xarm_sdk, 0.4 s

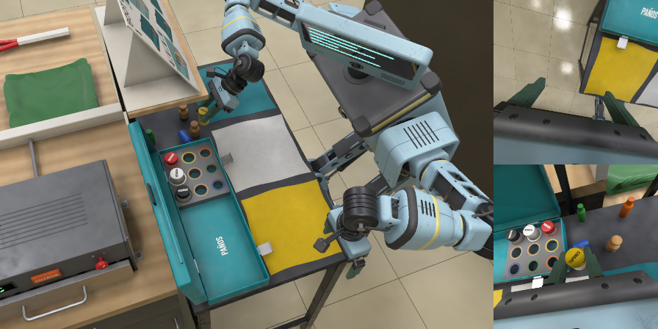R 560 -149 120, 71 1 -71, 2 -100 1, 31. L 406 439 229, 0 0 -100, 0 -100 0, 110. Base. Camera 819 783 1278, -23 -51 -83, -94 35 5
right.set_servo_cartesian([559.8, -148.8, 119.9, 179.5, -44.9, 1.6])
right.set_gripper_position(238)
left.set_servo_cartesian([406.3, 439.4, 228.7, -179.9, 0.0, 0.0])
left.set_gripper_position(850)
base.move(0.0, 0.0, 0.0)

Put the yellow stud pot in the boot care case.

right.set_servo_cartesian([596.1, -90.0, 110.2, 179.7, -44.8, 1.6])
right.set_gripper_position(206)
left.set_servo_cartesian([406.3, 439.3, 228.9, -180.0, 0.0, 0.0])
base.move(0.0, -0.1, 0.0)
